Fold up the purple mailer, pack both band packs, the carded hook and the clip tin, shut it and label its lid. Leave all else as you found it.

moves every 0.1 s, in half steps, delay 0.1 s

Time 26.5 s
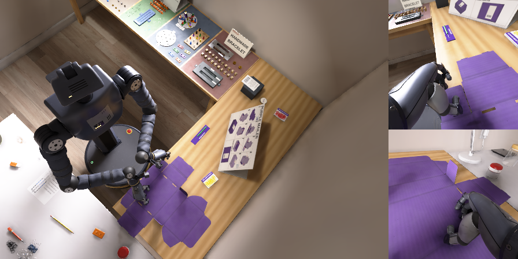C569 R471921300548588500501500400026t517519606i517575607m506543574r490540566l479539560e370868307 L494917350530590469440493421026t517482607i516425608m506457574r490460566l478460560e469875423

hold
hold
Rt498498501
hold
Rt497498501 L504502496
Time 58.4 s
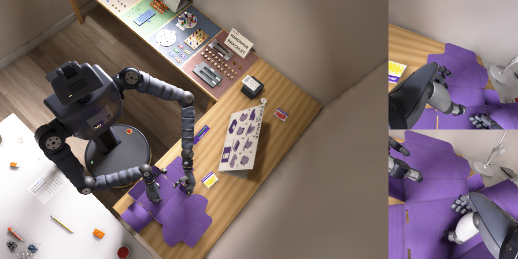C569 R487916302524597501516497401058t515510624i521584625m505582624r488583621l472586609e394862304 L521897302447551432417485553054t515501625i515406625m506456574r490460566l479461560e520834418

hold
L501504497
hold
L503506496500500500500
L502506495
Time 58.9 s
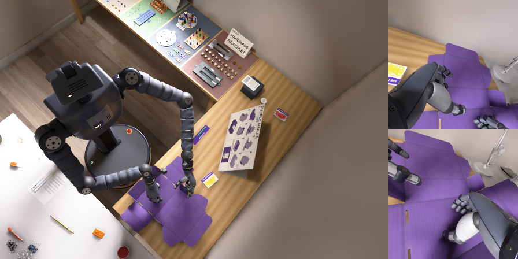C569 R487916302524597501516497401058t515510624i521584625m505582624r488583621l472586609e394862304 L521897302448551432417486553054t515501625i515406625m506456574r490460566l479461560e520835418

L502506495
hold
hold
L504506500
L513510512
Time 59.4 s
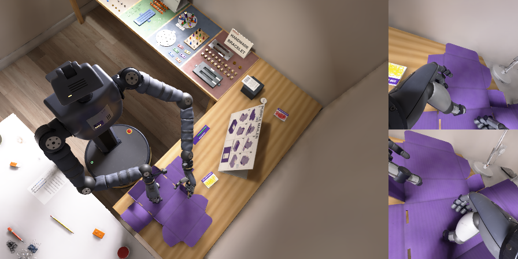C569 R487916302524597501516497401058t515510624i521584625m505582624r488583621l472586609e394862304 L521898302448551432417486553054t515501625i515406625m506456574r490460566l479461560e519835418

L522518522
L516532519
L503544505
L490546494
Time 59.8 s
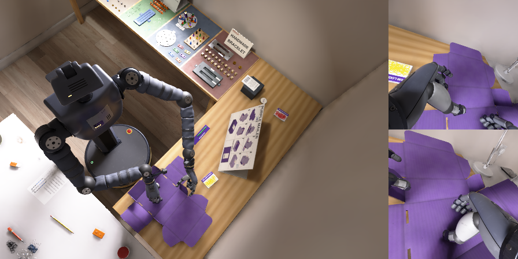C569 R487916302524597501516497401058t515510624i521584625m505583624r488583621l472586609e394862304 L524902306448551432417486553054t515501625i515406625m506456574r490460566l479461560e518838420

L487538487
L481524485498500501500
L479510490496500502500
L475504504496498504500
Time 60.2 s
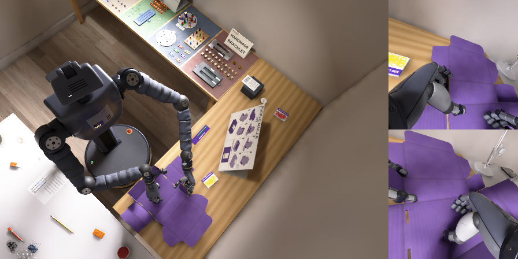C569 R487916302524597501516497401058t515510624i521584625m505582624r488583620l472586609e394862304 L520908304447550431417486554054t515501625i515406625m506456574r490460566l479461560e514844419

L474498515493498508500t500498500i500502500
L476490519491498513500t500491501i500509501m500500499r500500499l500500499
L477486521489498519500t501480500i500523501m500500497r500500497l500500497
L475488522489500523500t502469498i501535499l501500497
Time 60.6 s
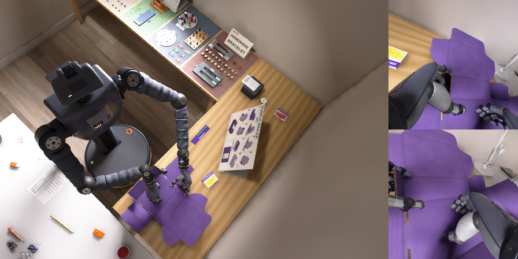C569 R487916302524597501516497401058t515510624i521584625m505582624r488583620l472586609e394862304 L515905307445543428417484554050t515496625i517406625m506456574r490460566l478461559e511848426

L471492523493500526500t502470496i501536496m500500497r500500497
L472498525494500528500t501477494i500528493m500500497r500500497l501499498
L478500522494500528500t501487496m500500497r500500497l501500498
L487502513496500520500t501495498i500505497m500500497r500500497l500500498
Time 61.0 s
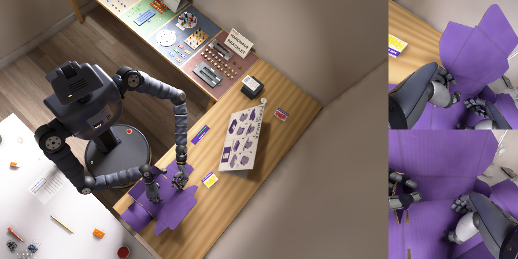C569 R487916302524597501516497401058t515510624i521584625m505582624r488583620l472586609e394862304 L509901311439527425421475555000t517462621i518443622m506456569r490460562l479460556e510848432

Lt500501500i500499499m500500497r500500497l500500498
Lt500504501i500496501m500500497l500500498
Lt500504501i499496501m500500497r500499497l500499498
Lt500504501i499496501m500500497l500499498
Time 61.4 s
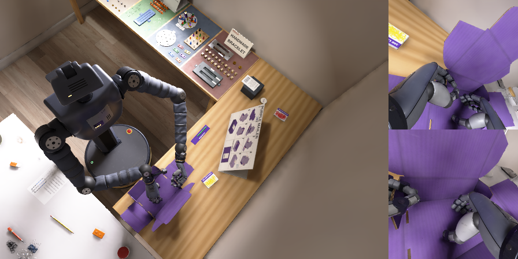C569 R487916302524597501516497401058t515510624i521584625m505582624r488583620l472586609e394862304 L508900313438523425422471556000t517462620i518443620m506456566r490460559l479460553e510848432

Lm500500497l500499498
L502508499t500502500i499498500r500499499
L500508500t499508502i498492502m500500501r500500501l500500501
L497508504t498522504i497478505m500500504r500501504l501502503
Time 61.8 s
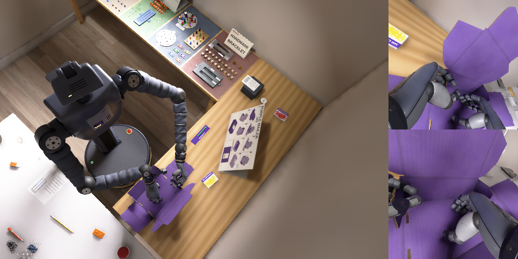C569 R487916302524597501516497401058t515510624i521584625m505582624r488583620l472586609e394862304 L508900313438523425422471556002t517465621i518441621m506456564r490459557l478459551e510848432

L497508504t498530503i497471504m500501509r500501507l500501505
L497510504t499526501i497472502m500501508l500501504
L499512503i497478499m500500506r500500504
Li496484498m500500504r499499503l500500502
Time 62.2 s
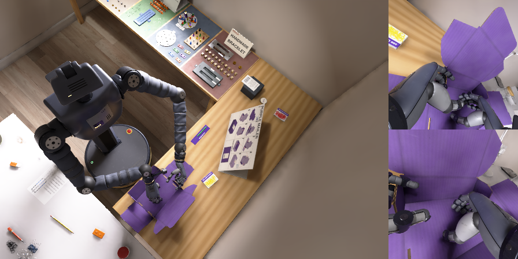C569 R487916302525597501516497401058t515510624i521584625m505582624r488583620l472586609e394862305 L506899313438523425422472556046t515495624i517412626m506457572r491460563l478460556e510848433

Lm500500504r500500502
Li496494498l500500502
Li495498498r500500501
Li495500499
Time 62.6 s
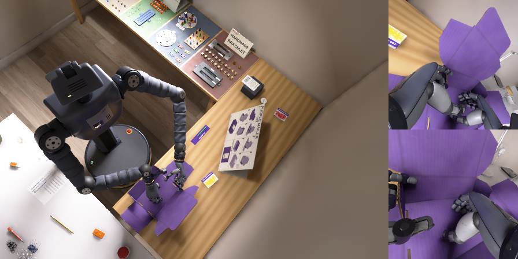C569 R487916302525597501516497401058t515510624i521584625m505582624r488583620l472586609e394862305 L506899313437523425422472557055t515499624i518401625m506457576r490460566l478460558e510848433

Li495502499l501500501
Li494502499
Li494503499
Li493503500m500499500
L504516504505496506500i493503500
L498512510506496517500i493504500
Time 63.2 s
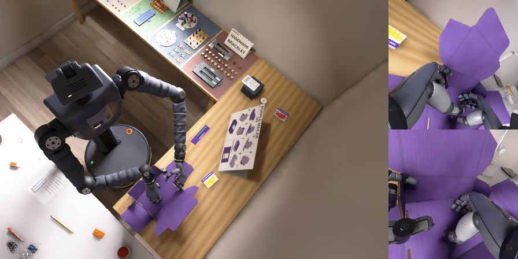C569 R487916302525597501516497401058t515510624i521584625m505582624r488583620l472586609e394862305 L506899313437522425422472557053t515499624i516405625m506456575r490460566l479460559e510848433

L491510518508496530500
L488508521512496537500i493503499m500501500
L486512521513496536500
L487518518515498530500i494499499m500501499
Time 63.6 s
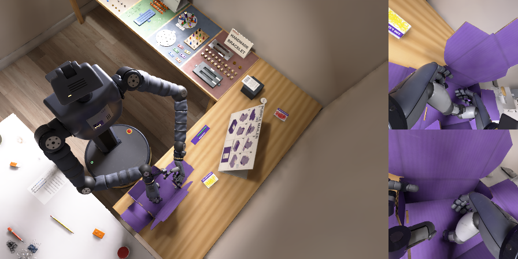C569 R487916302525597501516497401058t515510624i521584625m505583624r488583620l472586609e394862304 L503897316435513425429455554049t515499624i514413625m506456575r490460566l479460559e513844435

L489522514515500521500i495496499
L497522508512500514500i496493499
Li496492499
Li495491498
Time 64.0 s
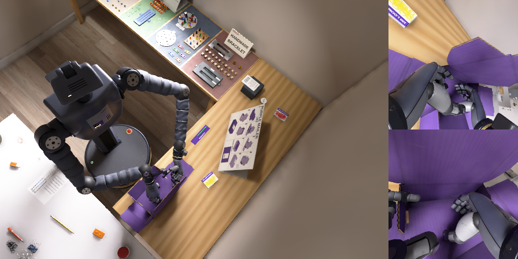C569 R487916302525597501516497401058t515511624i521584625m505583624r488583621l472586609e394862305 L502897318434511426433447552049t515499624i515413626m506457574r490460566l479460559e516840434

Li495491498
R495522498 Li494491497
R489498492 Li494490497
R482468487505500502500t500504500i500496500m499498501r499499501l500498500 Li494489497
R471432496499496498500t500509500i500494500m499496500e470490468 Li494487497
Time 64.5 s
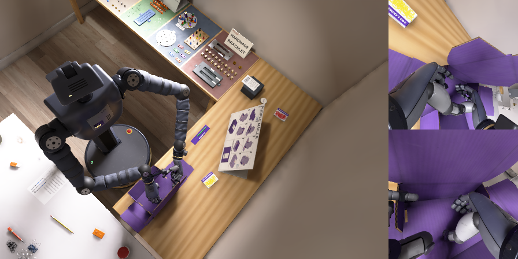C569 R485913301524597502516499401057t515511624i521583625m504583625r487584622l472586609e392861303 L502897318434511426433447552048t515499624i515414626m506457574r490460566l479460559e516841435

R461412520489492496500t501516499i500488500m500492500r500495500l500496500e469490469 Li494486497
R450420548479488495500t500500501i500498500m500498500r500497500e469496482 Li494485496
R448436566472486494500t500505500i500496500m500497500r500495500l500495500e473504496 Li493485496
R448464584470484495500t499495500i500502500e481512512 Li493484496
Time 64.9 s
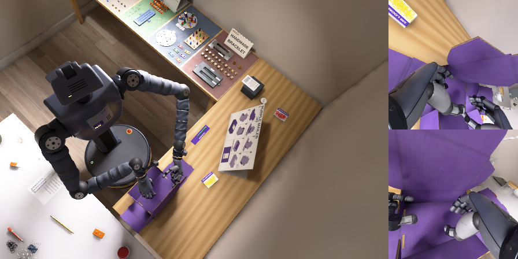C569 R475896310528596491524484404043t515519624i521576625m504578625r488580622l472581609e386860298 L502897318434511426433447552049t515499624i515412626m506457574r490460566l479460559e516841435

R452490596470482495500t500501500i500498500m500496500r500496500l500496500e490520525
R461524596470482493500t500505500i500497500m500498500r500496500l500497500e496524536 Li493484495
R471554584470484493500t500502500i500497500m500497500l500497500e499526543
R490570552478486496500t500506499i500497500r500497500l500497500e502520535
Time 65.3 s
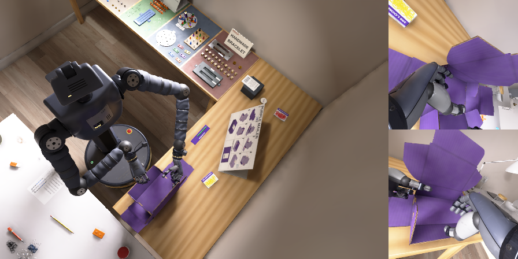C569 R466899329535590474534462414037t515523624i521573625m504575625r488575622l472577609e384865305 L501897318434511426433447552050t515499624i515410626m506457574r490460566l479460559e516841435

R512570519486490498500t501516496i500491498m500494499e505512524 L504524504i493485495
R526552489t500503500i500498500m500499500e510504511
R532526475t500494501i500502500e513496498 Li493485495
R533496468509500504500t501489502i500505501
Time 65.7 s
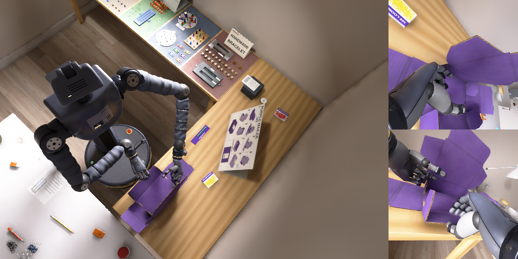C569 R469909330537588469538456419032t511524624i521570625m504572625r488573622l472575609e386866308 L502896318434511426433447552052t515499624i515406625m506457574r490460566l479460559e516841435

R537478466517500507500t504495501 Li493488496
R539472462520500508500t506501500
R543472461520500508500t509507500 Li493491497
R545478460517502507500t511511500 L503526505505500506500i492493497
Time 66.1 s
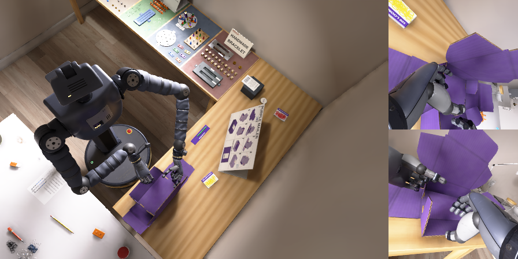C569 R475904324531593481541469414046t508511624i521572625m504573625r488573622l472575609e388863303 L502897318434511426433448552054t515499624i516403625m506457574r490460566l479460559e516841435

R544484462513502504500t512513500e521482480 L501528506503500501500i492495497
R537492470t512514500 L497530508494498492500i492497498
R528498479t512515500 L496532509487498482500i492499498
R516502487t511514499 L496534511482498478500i494501499e437566525
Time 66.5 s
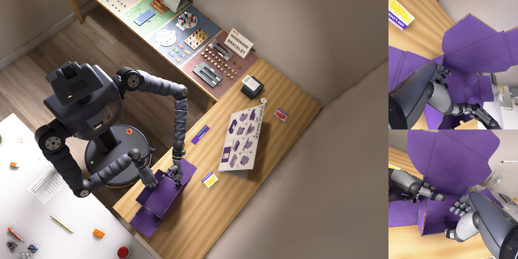C569 R482902319529595487541476412035t519523625i521572625m504573625r488573622l472575609e391861301 L501901319435514425428457555056t515499624i511400623m506457574r490460566l479460559e510847438

Rt499502500 L497518504476500474500i500505501
R498498501502500499500t494496500 L496516504477500471500i503507502
Rt494494500 L498520505478498469500t496497501i504507502
Rt496496500 L502526504478498469500t492496501
